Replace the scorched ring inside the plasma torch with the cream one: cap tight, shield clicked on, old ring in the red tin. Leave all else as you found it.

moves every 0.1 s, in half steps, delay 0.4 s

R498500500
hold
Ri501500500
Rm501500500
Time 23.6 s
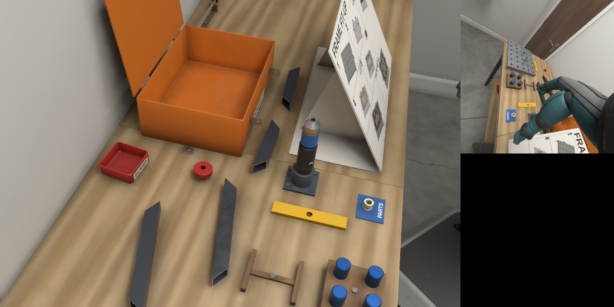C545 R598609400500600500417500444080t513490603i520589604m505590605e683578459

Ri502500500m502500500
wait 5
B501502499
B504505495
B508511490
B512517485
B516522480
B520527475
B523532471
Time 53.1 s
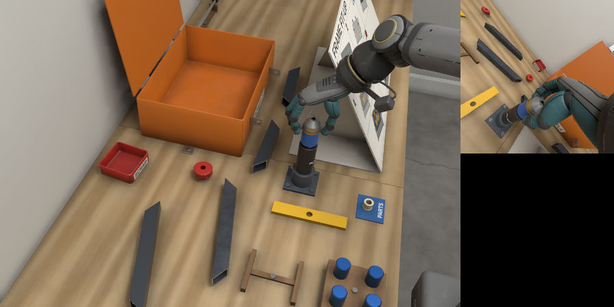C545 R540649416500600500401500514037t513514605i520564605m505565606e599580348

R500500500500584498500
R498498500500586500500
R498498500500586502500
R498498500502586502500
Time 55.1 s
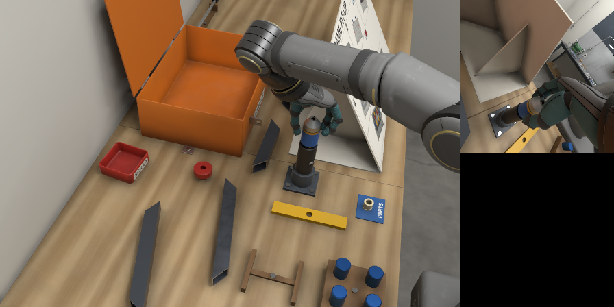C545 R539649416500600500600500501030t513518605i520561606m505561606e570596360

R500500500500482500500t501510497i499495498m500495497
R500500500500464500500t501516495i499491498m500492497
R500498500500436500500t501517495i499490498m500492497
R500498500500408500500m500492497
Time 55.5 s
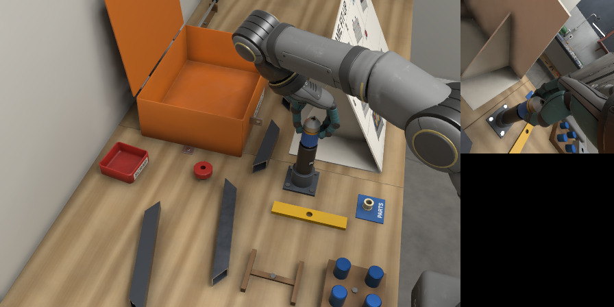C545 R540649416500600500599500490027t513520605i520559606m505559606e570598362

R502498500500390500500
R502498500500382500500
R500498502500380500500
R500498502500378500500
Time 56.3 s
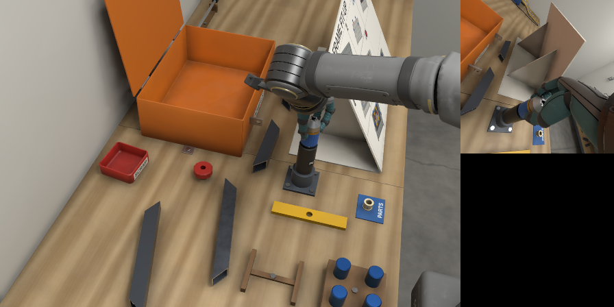C545 R540650416500600500552500585024t513521604i521558605m505558605e589582347

R498498502498398500500
R498498502500406502500
R498500502500412502500
R498498502500414502500
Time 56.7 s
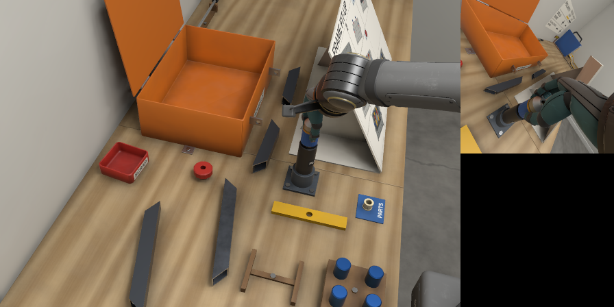C545 R540650416501600500480500598024t513521604i521558605m505558605e603578341

R498500502500412500500
R498498502502408500500
R496498502502412502500
R496498502500420502500m500493499
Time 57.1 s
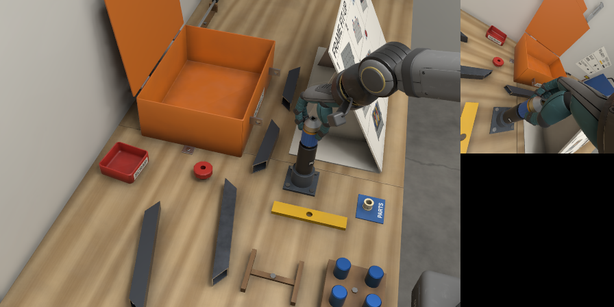C545 R540650416500600499430501572024t513521604i521558605m505558605e606578341

R496498502500444502500t500508498i499496499m500497499
Rt499500500i500501500m500501500
R498498500500508500500t499499500
R498498500500536500500t499499500i500502500m500502500
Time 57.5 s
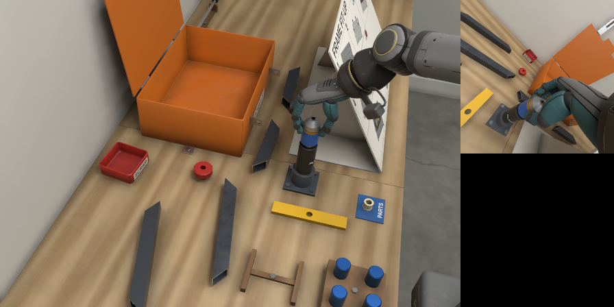C545 R540649416500600500403500525024t513521604i521558605m505558605e601579346

R498500500500560498500t499499500i500502500m500503500
R500502500500578498500t500498500i500504500m500504500
R500502498500588498500t500496500i500505500m500504500
R500500498500588500500m500503500
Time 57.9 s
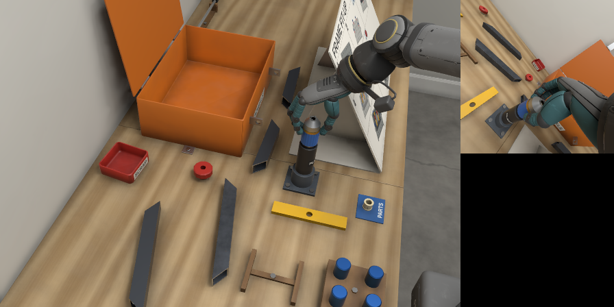C545 R540649416500600500403499523028t513518605i521559605m505559605e600579347

R498498498500586502500i499502500
R496498500500586502500
R496498502502594500500
R498498504502602500500
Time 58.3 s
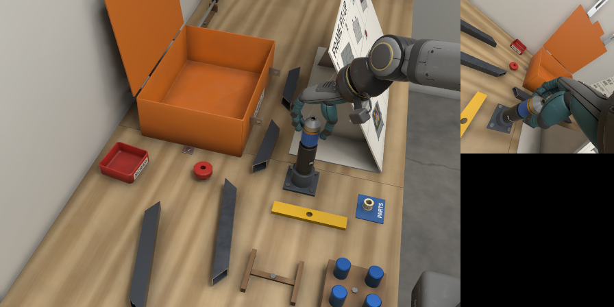C545 R540650416501600500427501568035t513515605i521564605m505563605e606578341

R500498504504612500500m501501500
R500498504502618500500
R500498502502622500500
R498500500500622500500
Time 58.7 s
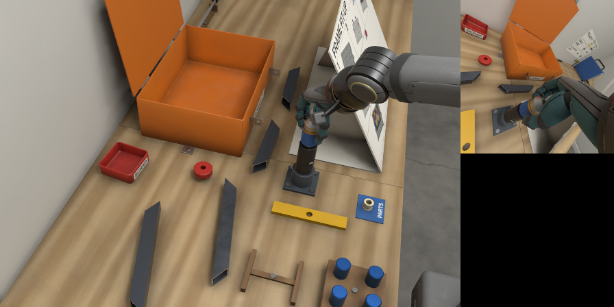C545 R540649415500600499476501597037t513514604i520565605m505564605e603578341

R498500500500622498500
R498500500500622498500
R500500500500622498500
R500502500500620500500t500502500i500498500m500499500
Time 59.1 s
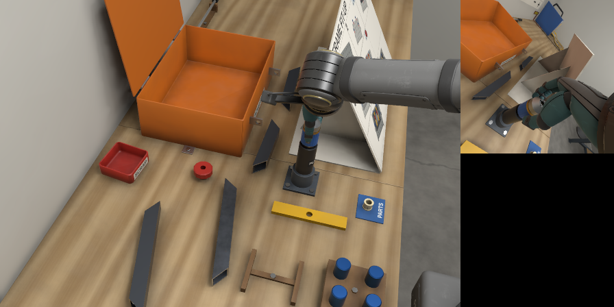C545 R540649416500600500549500587038t513514604i520565605m506565605e590582347

R500500500500606500500t500505500i500495500m500495500
R500500500500584498500t500505500i500495500
R500498500500550498500t500505500i500495500m500495500
R500500500500520500500t500504500i500495500m500495500
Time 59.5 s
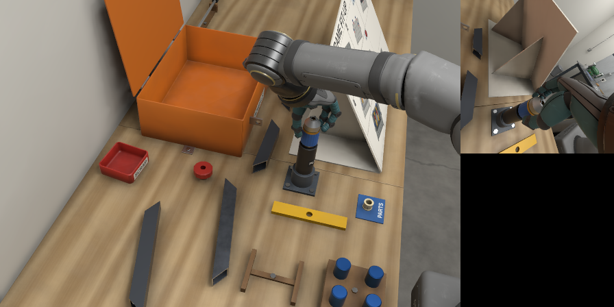C545 R540649416500600500596500527037t513514604i520564605m506565605e574592356

R500500500500500500500t500504500i500499500m500498500
R500500500500494500500t500502499i500498499
R498500500500494500500t501509498i499495499m499496499
Rt501515496i499491498m499493498
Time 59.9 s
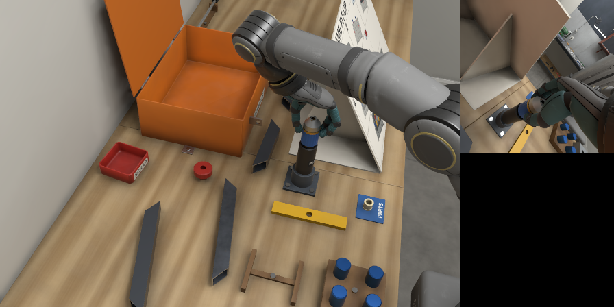C545 R540649416501600500599499489027t513519605i520559606m506560605e569599362

R500498500t501517495i499491498m499492497
Ri499490498m500491497
Rt501517495
Ri498490497
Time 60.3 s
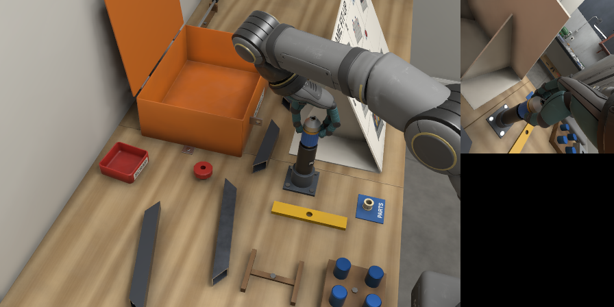C545 R540649416500600500600500492025t513521604i520559605m505559605e569598361

Rt501512497i499492498m500494498
Rt501511497
hold
Rt501512497i499493498
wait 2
R500498500500478500500
R500498500500452500500e523470479
R500498500500420500500
R500498500500398500500
R500496500500384500500
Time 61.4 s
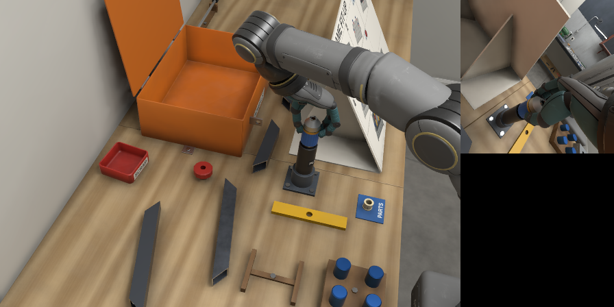C545 R540649416500600500600500495025t513521604i520558605m505558605e570597361

R500496502500380500500
R500498502500380500500
R500498502500380500500t501514497i499492499
R500498502500380500500t501516496i498491498m500493498
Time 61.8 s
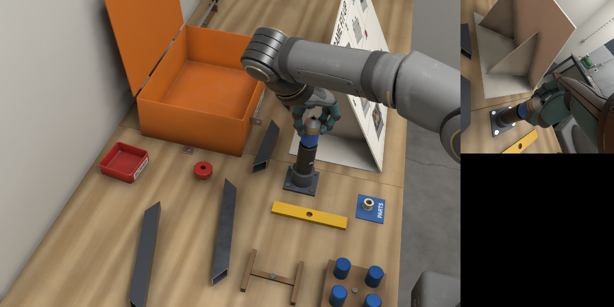C545 R540649416500600500586500551025t513521604i520558605m505558605e579588353

R500498502500380500500t501518495m500492497
R500498502500386500500
R500498502498394502500
R498498502498402502500i499490497
